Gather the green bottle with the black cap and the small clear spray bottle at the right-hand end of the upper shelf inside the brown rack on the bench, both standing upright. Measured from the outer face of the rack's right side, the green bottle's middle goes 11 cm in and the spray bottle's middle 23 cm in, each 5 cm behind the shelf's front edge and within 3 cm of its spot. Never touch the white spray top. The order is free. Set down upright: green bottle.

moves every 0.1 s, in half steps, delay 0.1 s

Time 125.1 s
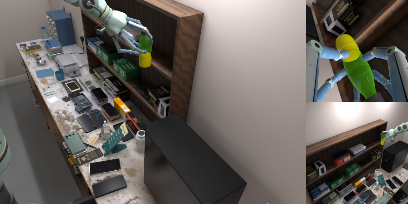C538 R496610481567570527565428526057t500465690i525492691m520528690r480528691l475492691e397539443

R541504518i482509493m485487495l520511492
R557502526500500500500i482509493m485487495l520511492
R565506530i483509493m485487495l520511492
R569506530i483509493m485487495l520511492
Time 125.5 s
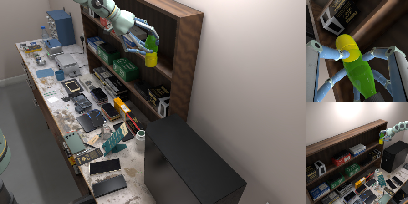C538 R506611485565571527566429526057t500465690i525492691m520528690r480528691l475492691e407547448

R558508523500500498500i483509494m485487495l520511492
R545508519i483509494m485487495l520511492
R537508517i483509494m485487495l520511492e539556514
R526514512i483509493m485487495l520511492e529544506
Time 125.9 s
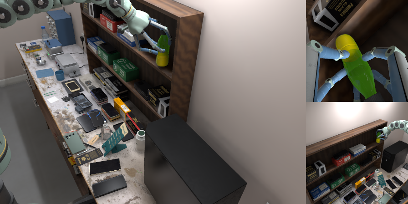C538 R517613490565572526566430527057t500465690i525492691m520528690r480528691l475492691e417562454

R517520505i483509493m485487495l520511492e516524500
R505514503i483509493m485487495l520511492e504504499
Ri483509493m485487495l520511492e500494498
R498500500500500500500i483509493m485487495r513482494l520511492
